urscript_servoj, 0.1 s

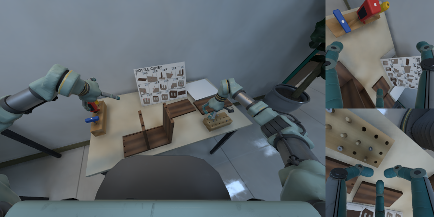R joints 58 40 -57 72 -144 111 59, 557 -313 97, -5 13 -99, -33 93 13, 24, tips 0 -23 133, 16 9 133, -16 9 133. L joints 70 62 -60 128 -164 113 46, 520 322 310, 60 10 -79, 71 38 59, 142, tips 0 89 143, 77 -44 143, -77 -44 143. Torso joints 397. Base. Head 0 49. Camera 104 0 688, 66 0 -76, 0 -100 0
servoj([1.0087, 0.7027, -0.9996, 1.2599, -2.5218, 1.9385, 1.0274]) # right
rq_move(213) # right
set_thumb([0.000, -0.023, 0.133]) # right
set_index([0.016, 0.009, 0.133]) # right
set_middle([-0.016, 0.009, 0.133]) # right
servoj([1.2131, 1.0751, -1.0447, 2.2417, -2.8539, 1.9778, 0.7975]) # left
rq_move(0) # left
set_thumb([0.000, 0.089, 0.143]) # left
set_index([0.077, -0.044, 0.143]) # left
set_middle([-0.077, -0.044, 0.143]) # left
set_torso([0.397])
set_base([0.000, 0.000, 0.0000])
set_head([0.0014, 0.8515])

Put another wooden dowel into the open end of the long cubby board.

servoj([1.0238, 0.7104, -1.0761, 1.2194, -2.5554, 1.8529, 1.0437]) # right
rq_move(222) # right
set_thumb([0.000, -0.020, 0.132]) # right
set_index([0.014, 0.008, 0.132]) # right
set_middle([-0.014, 0.008, 0.131]) # right
set_index([0.076, -0.045, 0.143]) # left
set_middle([-0.076, -0.045, 0.144]) # left
set_base([0.000, 0.000, 0.0003])
